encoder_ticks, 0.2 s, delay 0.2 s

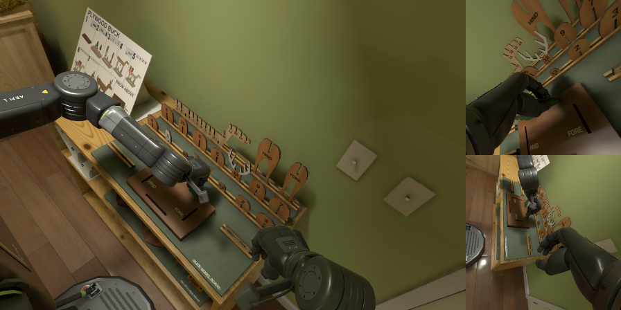R joints 139 84 -125 109 118 -69 -32, 377 -350 1156, 0 1 -100, 57 82 0, 14, tips 15 32 125, 24 61 126, 6 61 125, -10 40 66, -21 39 59. L joints 80 7 -97 89 44 -86 86, 490 -35 952, -3 13 -99, -100 -4 2, 2, tips 15 -37 125, 24 -54 126, 6 -54 126, -10 -42 57, -22 -41 52. Torso joints 378. Base. Camera 145 -382 1703, 54 36 -76, 68 -72 14
3634,3007,620,3293,3391,1259,1683,14,15,32,125,24,61,126,6,61,125,-10,40,66,-21,39,59,2955,2132,944,3057,2543,1066,3031,2,15,-37,125,24,-54,126,6,-54,126,-10,-42,57,-22,-41,52,378,0,0,2048

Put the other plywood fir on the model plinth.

3635,3007,621,3294,3391,1258,1684,14,15,32,125,24,61,125,7,61,125,-10,40,66,-21,39,59,2954,2143,960,3036,2585,1103,3006,0,17,-46,123,23,-49,124,6,-50,124,-11,-43,57,-21,-41,53,378,0,0,2048
